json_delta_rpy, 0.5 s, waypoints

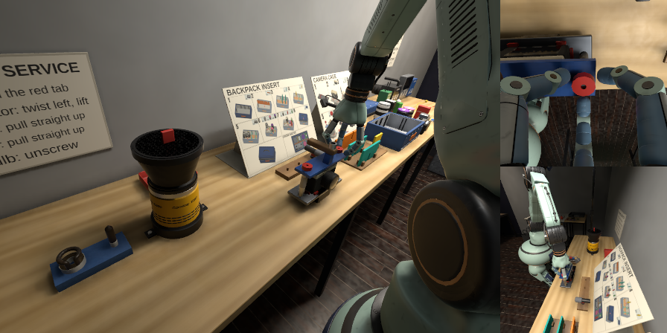R 303 -372 961, 1 0 -100, -54 -84 -1, 36, tips 0 -26 146, 23 13 146, -23 13 147. Base. Camera 35 284 1278, 59 -60 -53, -68 -73 7

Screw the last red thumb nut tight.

{"arm": {"position": {"x": 0.6, "y": -0.7, "z": 0.0}, "rotation": {"roll": -0.4, "pitch": 0.1, "yaw": 64.1}, "thumb": {"thumb_x": 0.0, "thumb_y": -0.1, "thumb_z": 0.0}, "index": {"index_x": -0.1, "index_y": -0.1, "index_z": 0.0}, "middle": {"middle_x": -0.2, "middle_y": 0.1, "middle_z": -0.6}}}
